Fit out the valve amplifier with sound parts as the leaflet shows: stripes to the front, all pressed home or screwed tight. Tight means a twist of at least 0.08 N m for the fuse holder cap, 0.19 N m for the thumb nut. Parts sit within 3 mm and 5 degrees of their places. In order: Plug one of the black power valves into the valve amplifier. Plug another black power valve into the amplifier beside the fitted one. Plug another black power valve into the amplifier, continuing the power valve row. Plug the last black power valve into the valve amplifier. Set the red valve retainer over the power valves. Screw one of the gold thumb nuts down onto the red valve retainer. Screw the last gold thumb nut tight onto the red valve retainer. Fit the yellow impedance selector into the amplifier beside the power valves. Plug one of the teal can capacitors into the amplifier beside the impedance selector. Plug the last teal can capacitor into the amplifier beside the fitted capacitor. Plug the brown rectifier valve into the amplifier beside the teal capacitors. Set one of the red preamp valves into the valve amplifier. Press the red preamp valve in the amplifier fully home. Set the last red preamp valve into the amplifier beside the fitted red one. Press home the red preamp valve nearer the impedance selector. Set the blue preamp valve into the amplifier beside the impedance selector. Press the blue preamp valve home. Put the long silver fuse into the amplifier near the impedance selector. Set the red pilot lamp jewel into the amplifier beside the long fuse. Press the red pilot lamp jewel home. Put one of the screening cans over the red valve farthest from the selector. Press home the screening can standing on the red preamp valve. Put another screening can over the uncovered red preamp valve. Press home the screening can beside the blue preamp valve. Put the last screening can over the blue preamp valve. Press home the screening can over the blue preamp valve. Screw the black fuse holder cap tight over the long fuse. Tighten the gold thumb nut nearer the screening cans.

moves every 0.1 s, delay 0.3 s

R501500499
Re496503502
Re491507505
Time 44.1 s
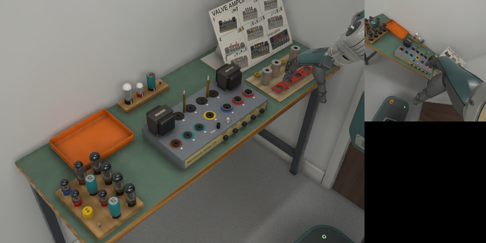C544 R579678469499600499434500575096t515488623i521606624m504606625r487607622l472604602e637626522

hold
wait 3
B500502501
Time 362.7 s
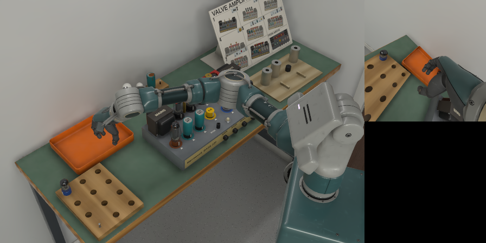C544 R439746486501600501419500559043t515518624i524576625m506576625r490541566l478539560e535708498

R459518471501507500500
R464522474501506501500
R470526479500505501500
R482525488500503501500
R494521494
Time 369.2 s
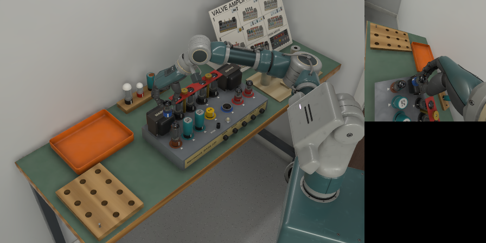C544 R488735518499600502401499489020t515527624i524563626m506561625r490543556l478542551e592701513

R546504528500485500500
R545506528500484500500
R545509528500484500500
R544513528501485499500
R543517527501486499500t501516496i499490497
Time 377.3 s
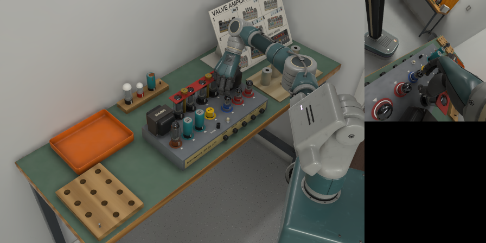C544 R541757559497600499454498411033t515522624i523568623m507572626r490540566l479539560e588704513

hold
R502515502i502509504
R502510502i502510504
R502505502i503511504
R502501501
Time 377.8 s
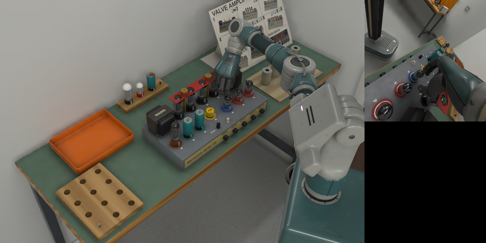C544 R541757559497600498454497411033t515522624i523568624m507572626r490540566l479539560e587704513

R501497499i503509502
R501493497
R501490497i500499499
R501492497i498494498
Ri498494498
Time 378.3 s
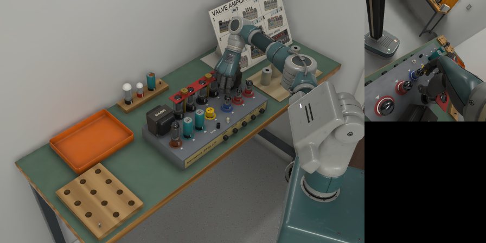C544 R541756560498600499454499411038t515522624i525577628m507572626r490540566l479539560e588704513

Ri499496499
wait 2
Rt499496501i499505501m499496498
Rt499486502i497516502m499483486
Rt500475501i496527500m499475470
Rt500472498i494527497m500478456
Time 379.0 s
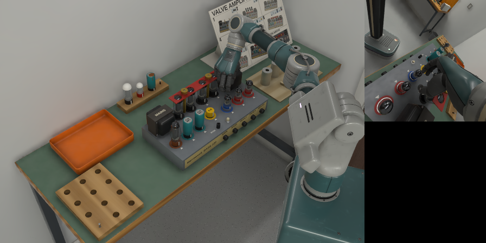C544 R541753560499600501454500411035t515522624i524572626m507572626r490540566l479539560e590703513

Rt501479497i494517496m501488467
hold
Rm500499494
Rm500501496
R500497497t500507501i500497501
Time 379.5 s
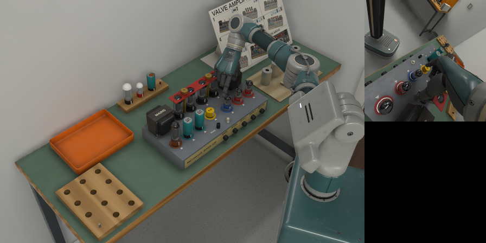C544 R541753560499600501454500411066t515492624i517603625m506544582r490540566l479539560e590703513

R499490495t500513501i500492501
R496481492t499516501i499489501m500500499
R488475482500502500500t499513500i499488500
R478474471500503500500t500513500i500488500
R472479463500504501500t500514500i500488500
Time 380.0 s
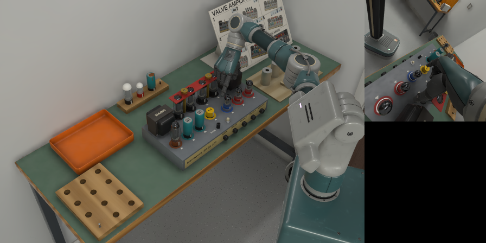C544 R541753560499600501454500411067t516492624i516604624m506544575r490540566l479539560e590702513

R468485459500505501500t500515500i500487500
R467491458499505501500t500512500i500488500
R466494457499505501500t500509500i500488500
R466497457499505500500t500508500i500488500
R466499457499505501500t500508500i500488500
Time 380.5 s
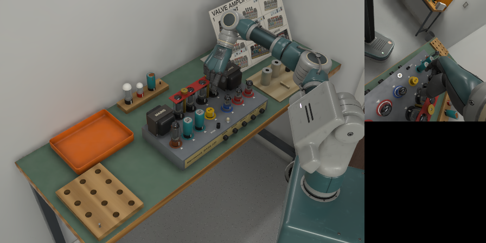C544 R529741545498600502449501414031t515516624i515582625m506544574r490540566l479539560e598699513

R466501457499505501500t500501500i500497500
R467502458500505501500t501508498i501491498m500500498r500500498l500501498
R467503458500505501500t500503500i500496500m500500501r500501500l500501500e488502503
R466504457499505501500t500504499i500495499m500500501r500501500e484502503
R466505457499505501500t500509497i501491497m500500498r500500498l500500499e482504502
